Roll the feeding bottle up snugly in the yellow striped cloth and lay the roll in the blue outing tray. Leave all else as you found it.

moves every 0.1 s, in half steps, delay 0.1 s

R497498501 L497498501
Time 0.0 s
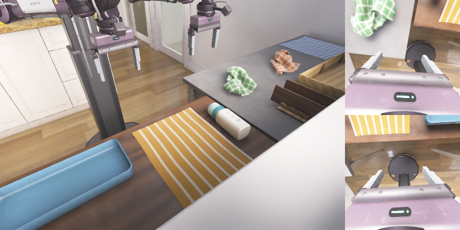C540 R459570387500600500419500441110e373524416 L530572437500600500419500441110e460524492

B503501500
B511504500
B522507500
B533510500
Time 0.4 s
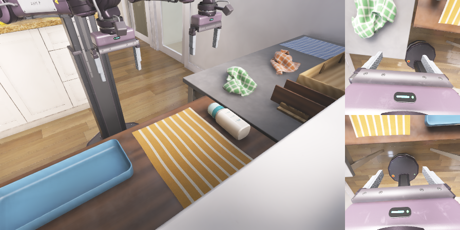C540 R460570386500600500419500441110e375524415 L531572436500600500419500441110e461524491

B541513500
B546515500
B547515500
B546515500
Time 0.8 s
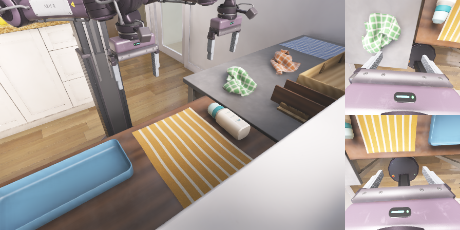C540 R477570373500600500419500441110e390524405 L549572423500600500419500441110e476524480

B542514500
B536511500
B527508500
B517505500
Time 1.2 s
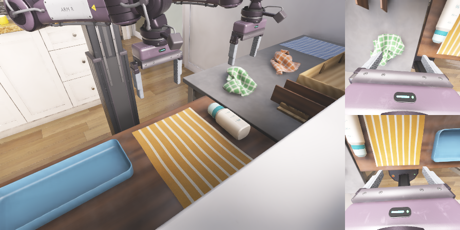C540 R492570363500600500419500441110e405524393 L564572413499600500419500441110e491524469

R493498503
hold
hold
hold
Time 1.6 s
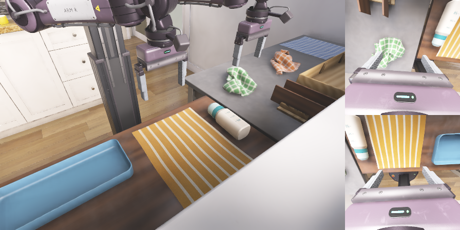C540 R494570361500600500419500441110e408524391 L565572411500600500419500441110e495524466

hold
hold
hold
hold
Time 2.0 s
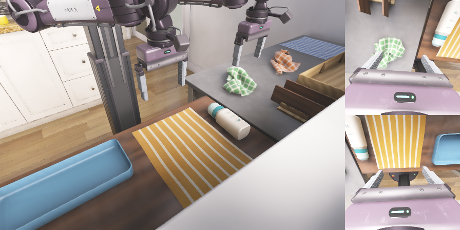C540 R494571361500600500419500441110e409524391 L566572411499600500419500441110e495524466

hold
R496500502 L496498502
R498510499e504512501 L497510501e504512498
R498526499e504528501 L498528499e504530498
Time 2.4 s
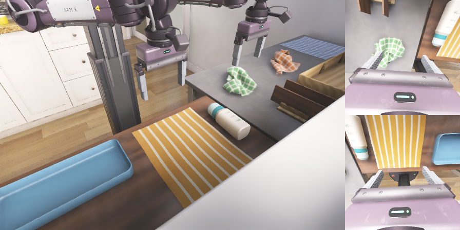C540 R494571361500600500420500441110e409524390 L565572411500600500419500441110e495524466

R498542499e503540499 L498542499e502540497
R499548502e501542498 L500546500e501542496
R497546501e501540498 L499544502e499542497
R497536501e503540499 L497536501e503540499
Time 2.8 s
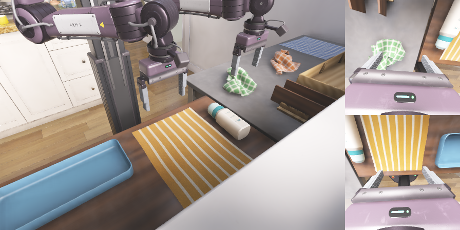C540 R494580361500600500419500441110e409532391 L566582411499600500419500441110e495531466

R497522501e503534499 L497522501e506534502
hold
hold
hold
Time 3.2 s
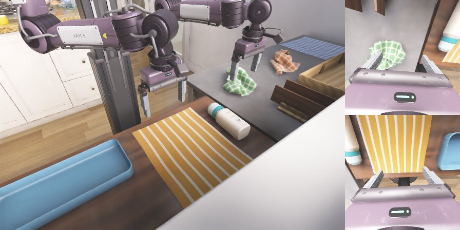C540 R494584361500600500419500441110e409539390 L566586411500600500419500441110e495538466

hold
hold
R477506491488500492460 L481504465488500492476
R456510482477500484460 L466510430479500485500
R444512478474500482460 L457508419482502487500
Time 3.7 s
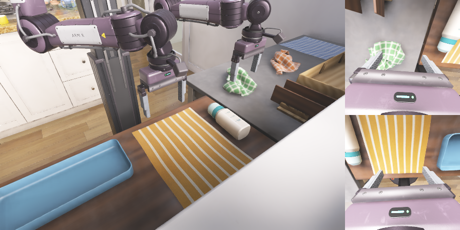C540 R493585360502600496419499441110e405538390 L565587408502600497419499441110e493538465

R444512478477500484500 L457508419488504492500
R447512482484494491460 L459512418492506494500
R450512485492490497460 L461514419495508497500
R448514488497488501460 L460514424497508498500
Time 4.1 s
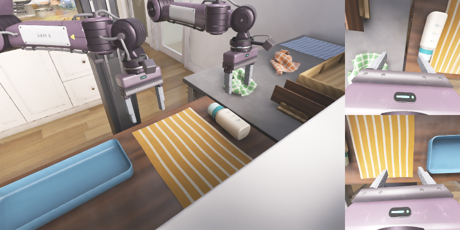C540 R481588356513597480420498439077e385534382 L555589390509599486418499443086e489538462

R443514487498488503464 L460512424497508498500
R441514486498488503500 L460510428497508498500
R446512487498488503500 L464508436497506498500
R466508493499492502500 L477504462
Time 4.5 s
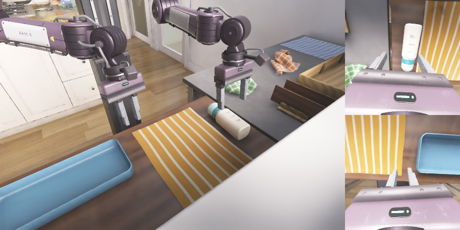C540 R469591352514597480426496432027e374531388 L547593373510598484414500448086e493538457

hold
R501498503 L501500503
hold
hold
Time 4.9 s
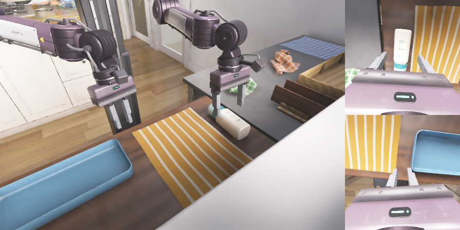C540 R465592351514597480429496430027e372530391 L544593368510598483414500449086e494538454

hold
hold
L498498503
hold
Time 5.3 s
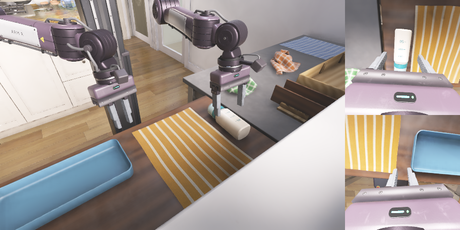C540 R465592351514597480429495430027e372530391 L544593368510598483414500449086e494538454

hold
hold
R498498503 L499524504511500505500
L497546508519502511500
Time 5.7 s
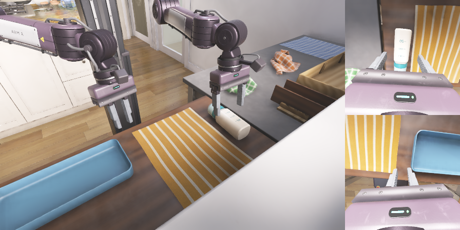C540 R465592351514597480429495430027e372530391 L544594368509598484414500449086e494538454

L497552508521502512500
L497548508521500512500
L498540506
L498530503503500502500
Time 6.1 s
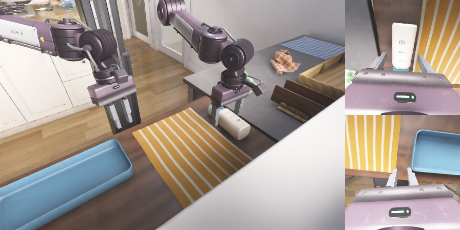C540 R465592351514597480429495430027e371529391 L543605369501600500413500450086e499537447

L498518503
L499504502
hold
R502500501
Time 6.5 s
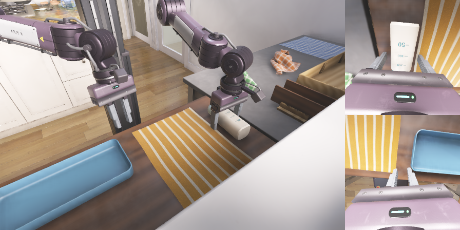C540 R464592352514597480429495430027e371529390 L543609369500600500413500450086e499537445

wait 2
L501498503
hold
L502498501
hold
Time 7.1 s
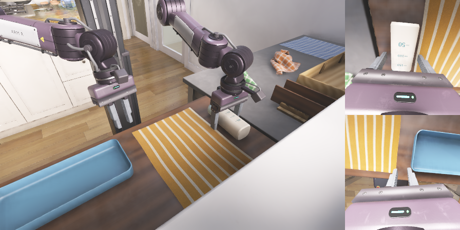C540 R465592351514597480429495430027e371530390 L543609369500600500413500450086e499537445

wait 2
L499500502500500500460
L499500502500500500460
L499498502500500500460
hold
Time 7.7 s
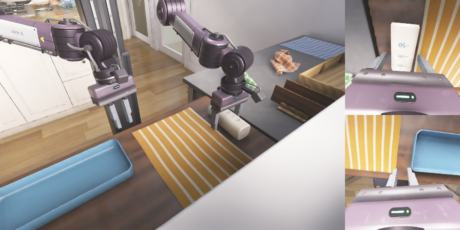C540 R465592351514597480429495430027e371530390 L543609369500600500413500450086e499537445

L501498503
L501500503500500500460
L501500503500500500460
L499498502500500500490
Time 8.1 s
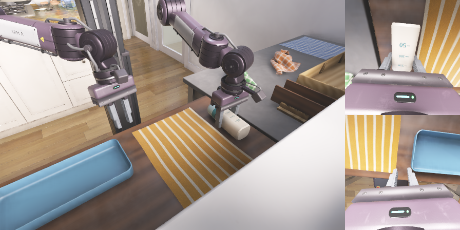C540 R465592351514597480429495430027e371529390 L543609369500600500413500450051e499537445

L499498502500500500490
L499500502500500500490
L499494502
R499500502499498502500 L499486502
R501502503498488503500 L500470500498504499500
R501502503497476505500 L498454499497510501500
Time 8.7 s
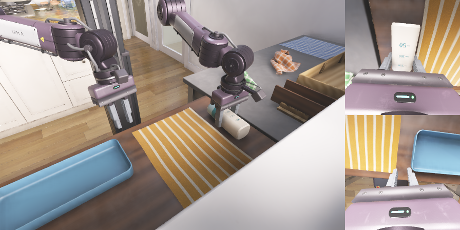C540 R465592351514597480429495430027e371529390 L543608370500600501413500450051e499537445

R499502504495468507500 L492450497499518502500
R499502504495466507500 L486454493500524500500
R502504504495466507500 L480464486500530500500
R503504502495466507500 L475476480500534500500
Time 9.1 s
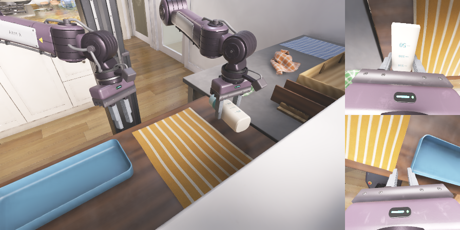C540 R465593352513597480447490416027e371529388 L542598368500600500408500461051e501538448

R503504502495466507500 L474488477500534500500
R502504504495466507500 L473492476500534500500
R501504506494466508500 L473494479500534500500
R499502504494466508500 L472496481500534500500
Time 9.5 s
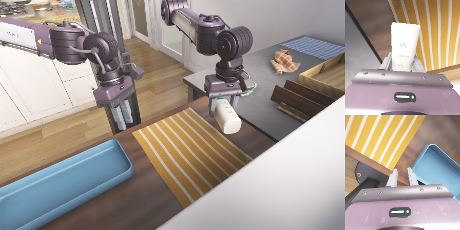C540 R466594352514597480471484406027e371529384 L536595363500600500401500487051e502537446

R501502503495468507500 L472498481500534500500
R502504504495468507500 L473498479499536502500
R502504504495466507500 L473498479499534502500
R502504504495466507500 L473498479498534499500
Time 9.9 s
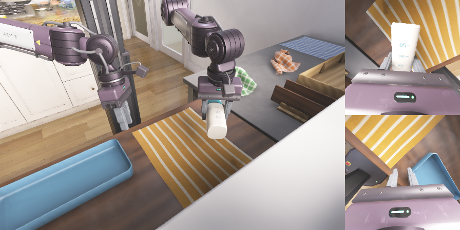C540 R466595352513597479497479402027e371529380 L530595358500600500401500514051e502537444

R504502505500468507500 L473498479498534499500
R502502508506470512500 L475498480500534500500
R499504509513470514500 L475498480500534500500
R499504509513470514500 L474500482499536502500
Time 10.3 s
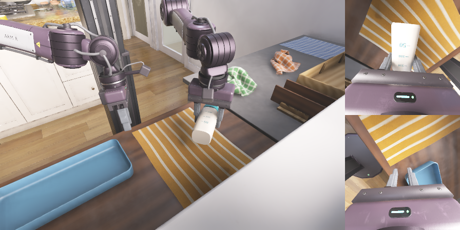C540 R466596353512598483523481405027e375531382 L524595353500600500408500539051e502536441

R499504509513472514500 L474502482499536502500
R498502506513472514500 L476504481500534500500
R498502506511474512500 L476504478500534500500
R499502504509480508500 L475504480500534500500
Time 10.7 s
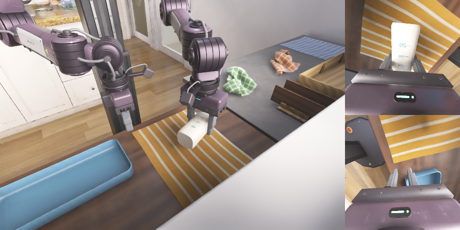C540 R466597354505600495545494411027e389536397 L519596349500600500422500562051e501535438

R499500504505488506500 L474504482500534500500
L474504482497534501500
L480502486497526501500
R499498502500500500500 L492498494500512500500
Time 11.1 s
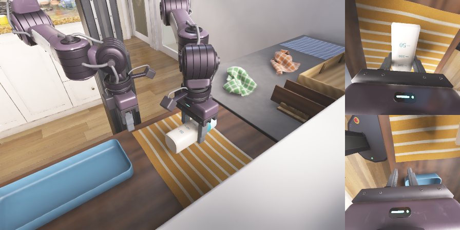C540 R466597355500600500554500416027e396537401 L513597344500600500441500581051e501534434

hold
hold
hold
L498524503
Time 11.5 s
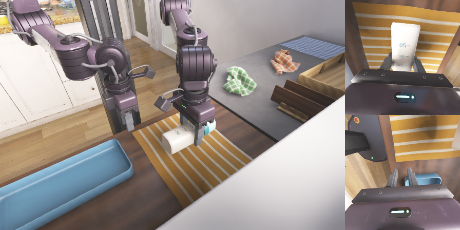C540 R466597355500600500554500416027e397537401 L512597343500600500446500584051e502534433

L498548503
L499550504
L501536503
L501518503
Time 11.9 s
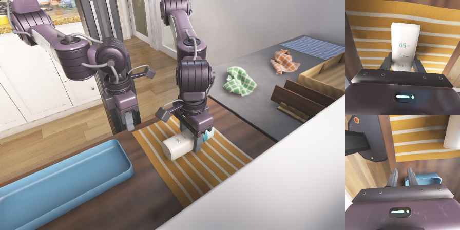C540 R466597355500600500554500416027e397537401 L512606343500600501446500584051e502533432

hold
hold
L501500503500500500516
hold
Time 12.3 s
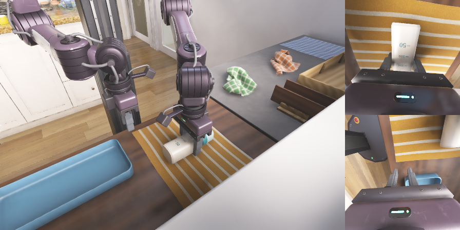C540 R466597355500600500554500416027e397537401 L512608343500600500446500584051e502533431

hold
hold
hold
L499498502
L499496502
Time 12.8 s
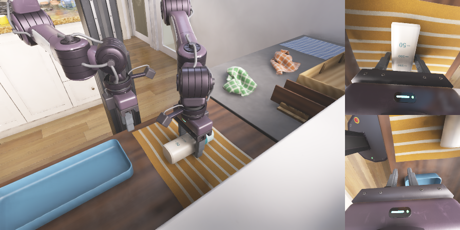C540 R466597355500600500554500416027e397537401 L512608343500600500446500584067e502533431

L499486502
L499472504
L500454510
R501500503 L499442519
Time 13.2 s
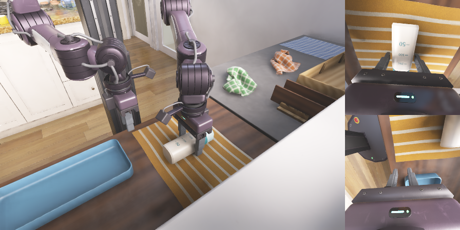C540 R466597355500600500554500416027e397537401 L512606343500600500446500584067e502533432

R505502506 L497448539
R510504510 L498464562
R517508514 L498482584
R524512519 L497496595
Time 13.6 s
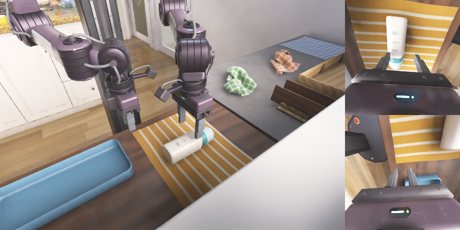C540 R467598356500600500554500416027e396537400 L512595351500600500445500584067e500536441

R528512522 L493510598
R528514522 L490522595
R530516521 L486536590
R528514519 L486542580
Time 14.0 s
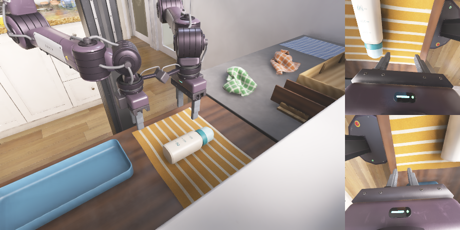C540 R473601360500600500554500416027e397538395 L511596372500600500445500584067e497538461

R518508513 L490528549
hold
hold
R497498501
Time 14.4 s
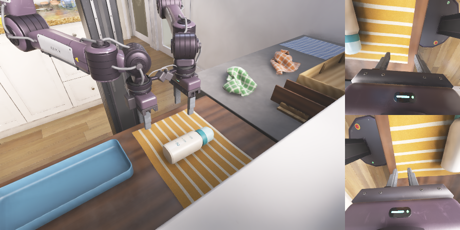C540 R477603362500600500554500416027e398538391 L509603383500600500446500584067e496537472

hold
hold
hold
R501498503
L499500502
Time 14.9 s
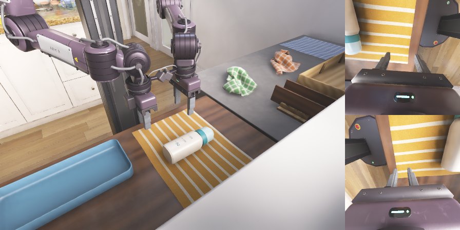C540 R477603362500600500554500416027e398538392 L509602383500600500445500584067e496537472

hold
hold
R499508502 L499508502500500500460
R499516502 L499516502
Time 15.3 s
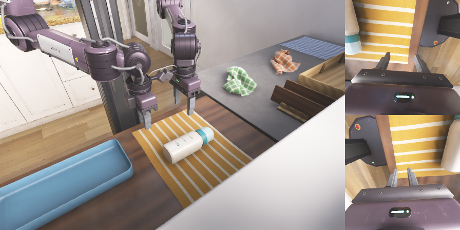C540 R477603363500600500554500416027e398538392 L509603383500600500445500584067e496537472

R500520500 L500520500
R500518500 L500518500
R500518500 L500518500
R499518502 L499518502
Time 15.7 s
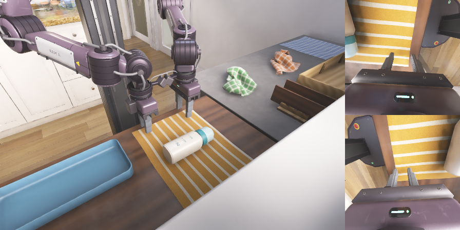C540 R477607362500600500554500416027e397538388 L509607383500600500445500584040e497537471

R499518502 L499518502e497502498
R499516502 L499516502
R499508502 L499510502
hold
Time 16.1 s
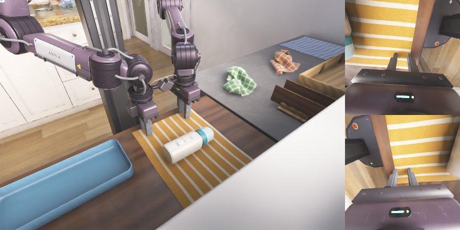C540 R478610362500600500554500416027e397537385 L509610383500600500445500584027e496537470

hold
R499510502500500500490e499498487 L499512502500500500490
R499512502500500500490e499498484 L499512502500500500490
R499512502500500500490 L499512502500500500490
